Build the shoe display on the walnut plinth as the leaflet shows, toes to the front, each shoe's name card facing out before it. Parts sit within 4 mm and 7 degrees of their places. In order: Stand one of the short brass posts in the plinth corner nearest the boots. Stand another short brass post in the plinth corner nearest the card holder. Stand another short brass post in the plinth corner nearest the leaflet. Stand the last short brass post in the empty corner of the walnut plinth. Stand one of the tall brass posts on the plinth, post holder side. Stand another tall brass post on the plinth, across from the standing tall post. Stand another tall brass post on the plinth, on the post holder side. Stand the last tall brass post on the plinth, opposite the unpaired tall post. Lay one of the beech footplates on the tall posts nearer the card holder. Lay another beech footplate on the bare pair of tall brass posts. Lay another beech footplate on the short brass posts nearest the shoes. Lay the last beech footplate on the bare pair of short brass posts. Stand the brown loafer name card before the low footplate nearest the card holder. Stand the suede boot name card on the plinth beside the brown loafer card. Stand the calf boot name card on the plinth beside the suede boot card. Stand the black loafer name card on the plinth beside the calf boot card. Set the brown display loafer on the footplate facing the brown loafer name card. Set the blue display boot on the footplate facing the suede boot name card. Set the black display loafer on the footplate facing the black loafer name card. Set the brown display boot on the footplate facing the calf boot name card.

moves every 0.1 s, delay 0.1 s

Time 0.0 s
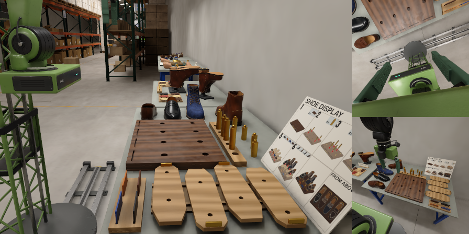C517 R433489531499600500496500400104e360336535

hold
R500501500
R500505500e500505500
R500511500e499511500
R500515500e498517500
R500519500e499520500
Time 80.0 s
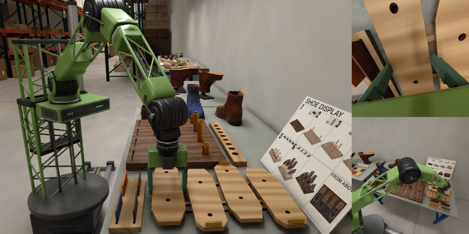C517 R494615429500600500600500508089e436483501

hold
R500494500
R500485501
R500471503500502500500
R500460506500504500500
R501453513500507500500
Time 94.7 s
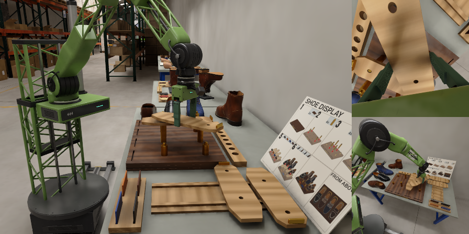C517 R507580501500600500448500415089e437439551

R491499553500481500500
R491499552501481501500
R492499552501482501500
R492499553500482500500
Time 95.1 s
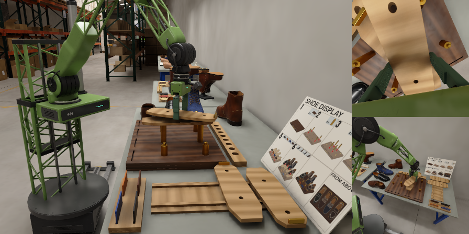C517 R504580521500600500471500404089e436431564

R491499553500482500500
R491499551501482500500
R493500544501484500500
R494502535500488500500
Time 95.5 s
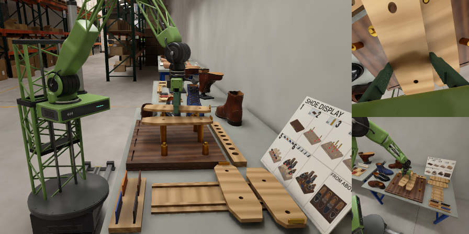C517 R500580543500600500498500400089e434426576

R496507522500493501500
R498509510500496501500
R500506503
hold
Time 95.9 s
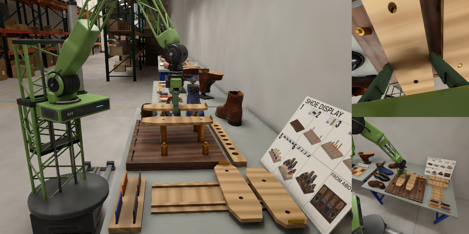C517 R498583551499600499508499400089e436426579

hold
R500500500
hold
R500502500501501499500
R500505500
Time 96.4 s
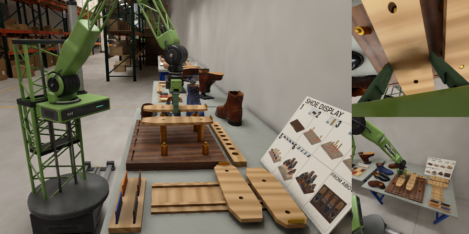C517 R498583551500600500507500400089e436426579

R500506500
R501506500
R500506500
R500506500
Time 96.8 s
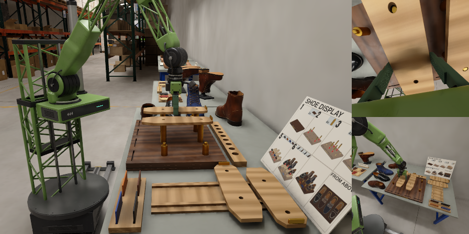C517 R498586551500600500507500400089e438428578

R500505500
R500503500
R500502500
hold
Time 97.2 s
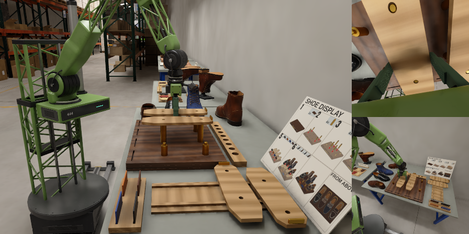C517 R498588551500600500507500400089e439429577

R500500501
hold
R500501500500500499510
R500501500501500499506
hold
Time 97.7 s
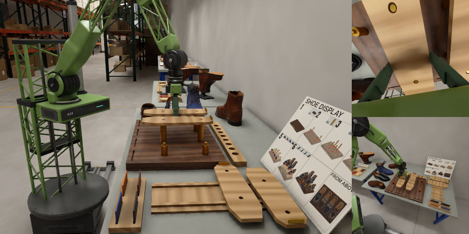C517 R498588551501600500507500400098e439429577

R500500500500500500500
R500499500
R500493500
R500486499
